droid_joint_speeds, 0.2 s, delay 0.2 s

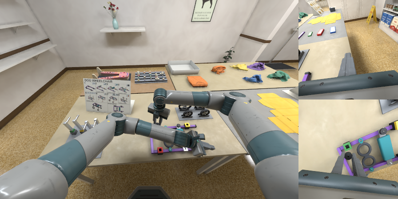R joints 74 25 -89 107 -106 88 111, 536 -60 104, 0 1 -100, -47 -88 -1, 26. L joints 58 -5 -102 94 -151 28 -147, 381 -383 82, 1 -86 -50, -100 -1 0, 0. Torso joints 806. Base. Head 0 43. Camera 139 -4 710, 73 0 -68, 0 -100 0

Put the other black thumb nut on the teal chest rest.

[0.00, -0.01, 0.00, -0.02, 0.00, 0.00, -0.01, 1.00, 0.00, 0.01, 0.00, 0.00, 0.01, -0.01, 0.00, 1.00, 0.000, -0.175, -0.147, -0.30, 0.00, 0.00]
